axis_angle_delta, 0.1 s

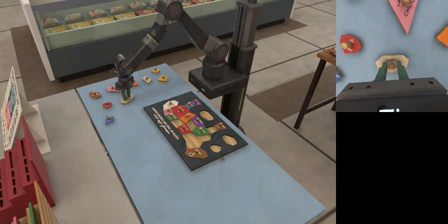R 634 -56 25, 0 0 -100, -86 -51 0, 27. Base. Camera 1014 1163 945, -36 -68 -64, -88 48 -1

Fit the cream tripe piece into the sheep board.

rotation: -0.13 -0.97 -0.20 0.1; gripper: 0.0
base: 0.0 0.0 0.0
